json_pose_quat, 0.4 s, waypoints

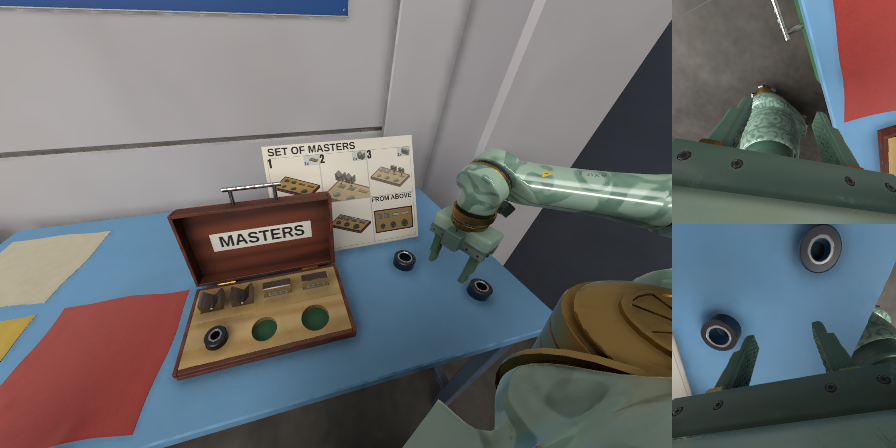R 298 -450 887, 0 0 -100, -100 7 0, 63. L 405 290 908, 1 -1 -100, 51 -86 1, 70. Base. Head -38 38. Camera 189 -53 1261, 62 -48 -62, -62 -79 0
{"right": {"position": [0.298, -0.450, 0.887], "rotation": [0.002, -0.682, 0.732, 0.000], "gripper": 0.063}, "left": {"position": [0.405, 0.290, 0.908], "rotation": [0.007, 0.964, 0.266, 0.004], "gripper": 0.070}, "base": [0.000, 0.000, 0.000], "head": [-0.663, 0.664]}

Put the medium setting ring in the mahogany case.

{"right": {"position": [0.229, -0.515, 0.874], "rotation": [-0.003, -0.641, 0.767, 0.000]}, "left": {"position": [0.405, 0.290, 0.909], "rotation": [0.006, 0.964, 0.266, 0.005]}}
